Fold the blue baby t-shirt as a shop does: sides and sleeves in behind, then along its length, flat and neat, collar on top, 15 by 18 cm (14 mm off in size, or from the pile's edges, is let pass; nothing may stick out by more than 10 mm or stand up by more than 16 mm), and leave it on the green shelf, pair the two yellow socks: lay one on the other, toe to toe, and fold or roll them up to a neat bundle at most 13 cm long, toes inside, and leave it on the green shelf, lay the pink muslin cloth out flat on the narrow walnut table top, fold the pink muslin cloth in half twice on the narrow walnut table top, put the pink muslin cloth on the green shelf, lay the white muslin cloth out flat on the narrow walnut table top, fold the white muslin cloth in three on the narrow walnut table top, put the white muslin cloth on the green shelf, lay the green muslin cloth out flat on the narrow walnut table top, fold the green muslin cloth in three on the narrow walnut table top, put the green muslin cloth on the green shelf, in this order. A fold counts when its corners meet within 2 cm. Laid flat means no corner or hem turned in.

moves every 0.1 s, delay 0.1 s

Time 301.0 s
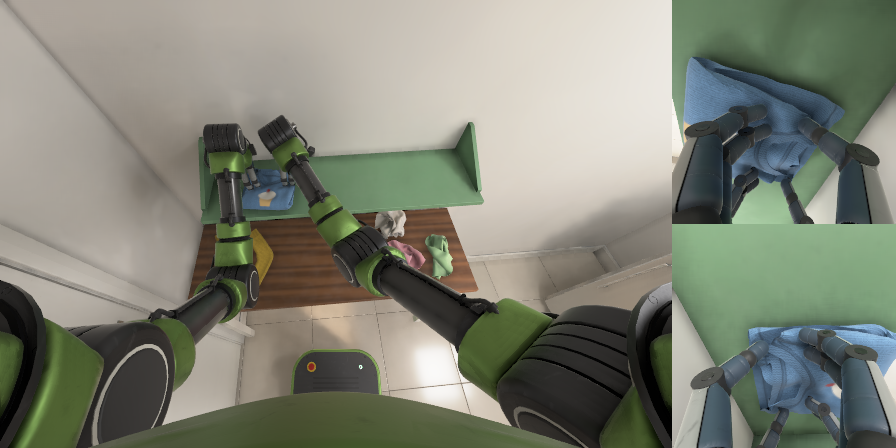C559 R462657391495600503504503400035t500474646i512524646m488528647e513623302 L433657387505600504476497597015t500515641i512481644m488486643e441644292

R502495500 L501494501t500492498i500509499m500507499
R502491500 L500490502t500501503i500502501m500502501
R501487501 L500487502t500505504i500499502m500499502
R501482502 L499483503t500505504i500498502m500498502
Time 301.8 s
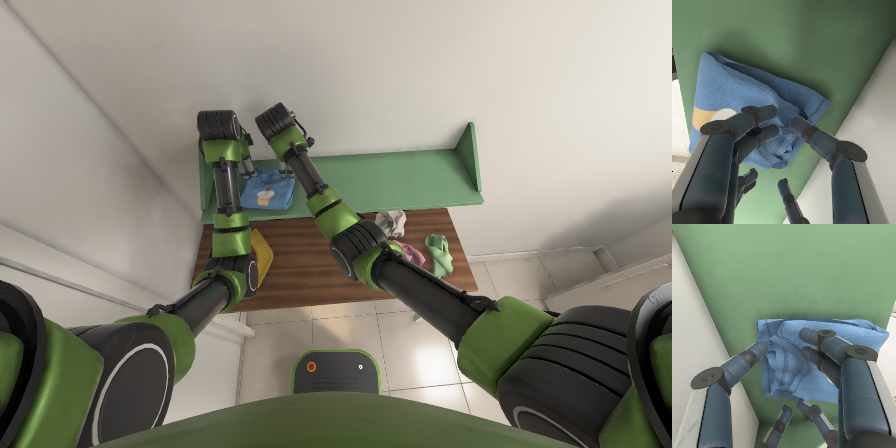C559 R462649393495600503504503400033t500474646i512524646m488525646e512620305 L432648390505600504476497597020t500519645i512482646m488483646e440640298

R504481503 L497482505
R504486502 L498486504
R503489501 L499490502
L500494501
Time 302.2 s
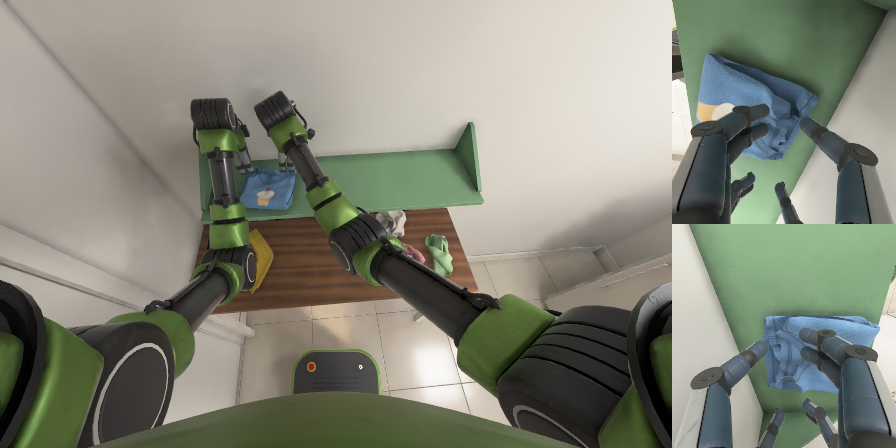C559 R463644394495600503504503400033t500474646i512524646m488525646e512618306 L431644392505600504476497597033t500526645i512476646m488476646e439638301

hold
hold
hold
R502499499500501500500t500502500i500498500m500497500 L502499498500499499500
R502499499500502500500t500504499m500498500 L501499498500498499500t500497499i500503499m500502499
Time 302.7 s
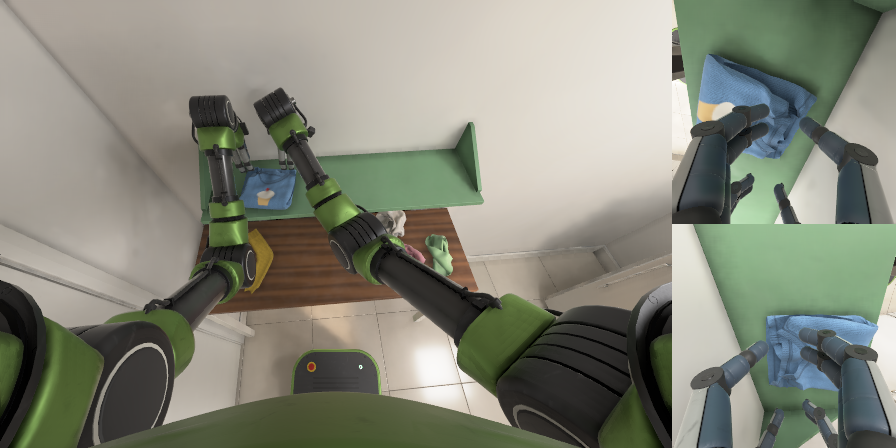C559 R463643394495600503504503400033t500474646i512524646m488525646e512617306 L431643392505600504476497597033t500526645i512476646m488476646e439637301

R502499498499505501500t500502500m500498500 L501499497499496498500t500498500i500501500m500501500
R502499498499508502500t500504499i500498500m500498500 L500499497499494498500t500496499i500503499m500503499
R502499498498511502500t500499500i500500501m500499500 L500499496498491497500t500492498i500506499m500506499
R502500497498513503500t500499500i500500501 L500499496498489496500t500501501i500499501m500499501
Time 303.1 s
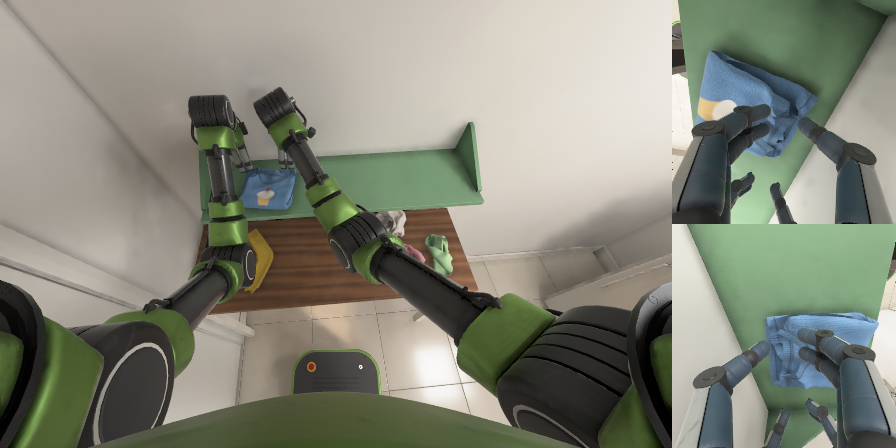C559 R463643394493600502495502400027t500478645i512522647m488522646e512617307 L431643391508600503469499595023t500520644i512480646m488480645e439637302

R503500497497515503500i500501500 L500500495498487495500t500498500i500501500m500501500
R503500496497517503500 L500501495497486494500t500504502i500497501m500497501
R504500496497519503500 L500502495497485494500
R504500495497519503500 L500502495497484494500
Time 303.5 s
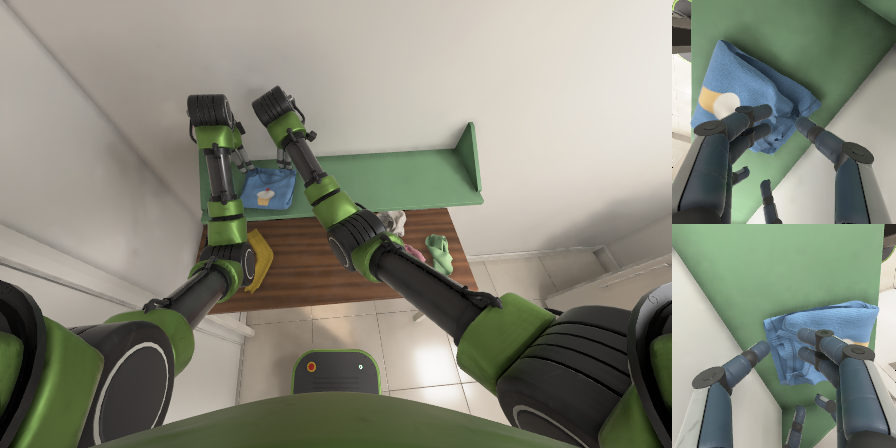C559 R464644394490599501476498403029t500476645i512523647m488522646e511616307 L430644390514599502455505589028t500523646i512478646m488478646e439637302

R504500494496519504500 L500502495497484494500
R504500493496519504500 L500503494497484494500
R504501493496520504500 L500503494497484494500
R504501493497520503500 L500504494497484494500
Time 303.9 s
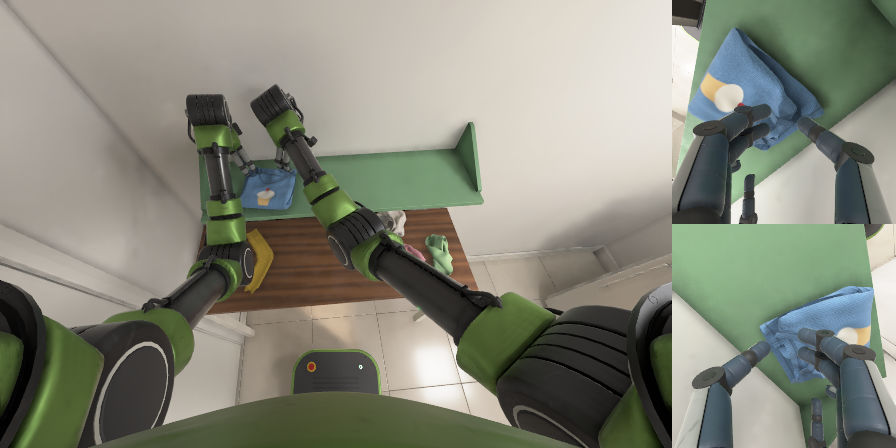C559 R465644392485599499456493410029t500476645i512523647m488522646e511615308 L430645389520598501440511580029t500523646i512478647m488478646e438637302

R504502493497519503500 L500505494497484494500
R504502492497519503500 L500506495497484494500
R504502491496519504500 L501507495496484494500
R504503490496519504500 L501508495496483493500
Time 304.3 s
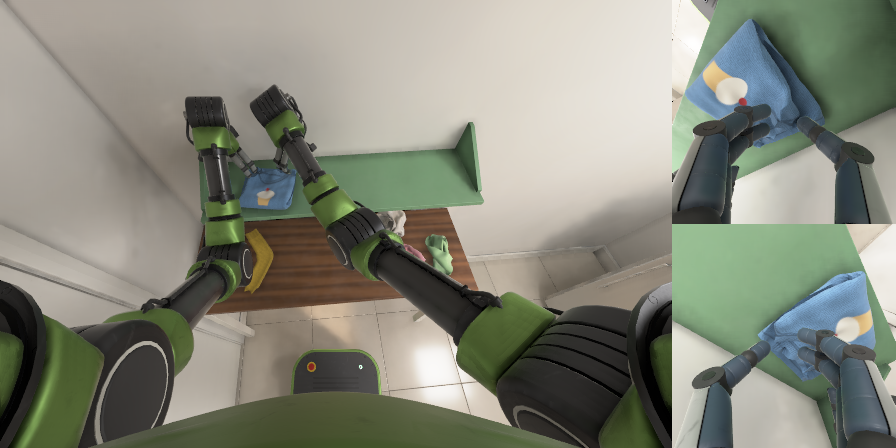C559 R465645390482598499439488422029t500476645i512523647m488522646e511615308 L430647388527596502428518567029t500523646i512478647m488477646e437637302

R505504489495519505500 L502511495496483493500
R505505489496518505500 L502515495496483493500
R504505490496513504500 L502517495496487495500
R503504493498508502500 L502517496497492496500
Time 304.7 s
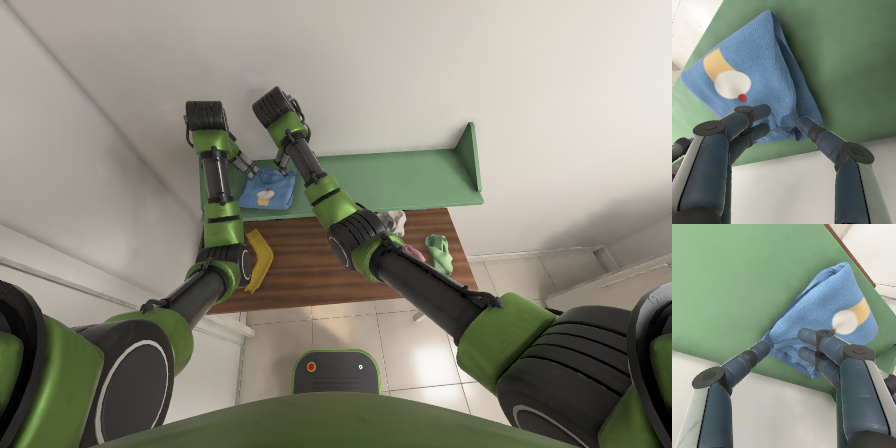C559 R466647387476597499427481435029t500476645i512523647m488522646e512616307 L430652386533594503420527553029t500523646i512478647m488477646e437638301

L503516497
R502501497 L503514498
L502511498500499500500
R501500498 L502507498
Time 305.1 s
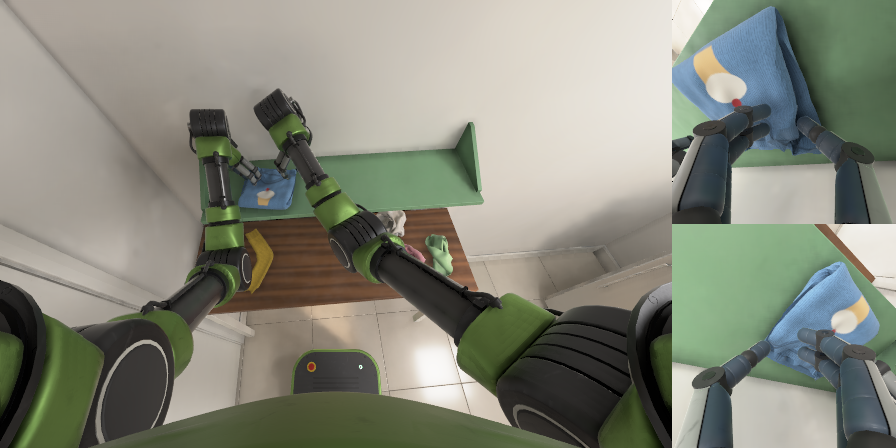C559 R466647386476597499425481436029t500476645i512523647m488522646e512617307 L431657386534594503419528551029t500523646i512478647m488477646e437639299

R501500498
L502501499
hold
hold
